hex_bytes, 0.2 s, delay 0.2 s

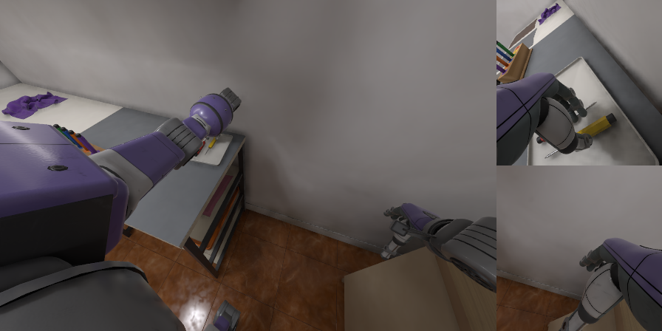R 344 413 144, 0 100 0, 56 0 83, 96, tips 15 -12 123, 21 106 124, 4 106 125, -13 107 122. L -166 488 606, 0 100 0, 96 0 -27, 26, tips 15 -26 125, 24 -68 126, 6 -68 125, -10 -40 66. Base. Head 34 49. Camera 1328, 0 75 66, 100 0 0

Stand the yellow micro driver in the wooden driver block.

8008008008008008000008008008008008008008008008008008008007FF7FE835800800800BA0800800800800800800800800800800800800800800800800800
